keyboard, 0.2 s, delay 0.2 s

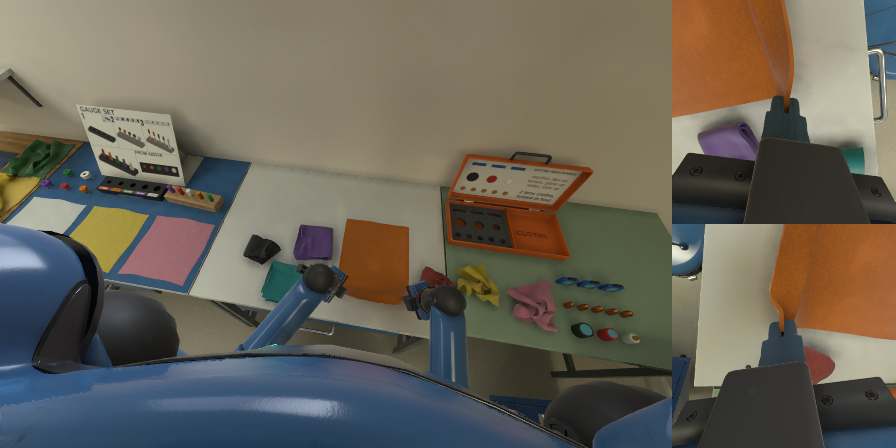R 228 795 218, -11 95 28, -31 -30 90, 3. L 5 795 258, 20 95 22, -60 30 -74, 3. Base. Head 10 58. Camera 1688, 0 85 53, 100 0 0

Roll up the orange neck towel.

R> d1 f1 k2 e4 j3 x3 L> a1 f1 w1 k3 q4 l1 x1
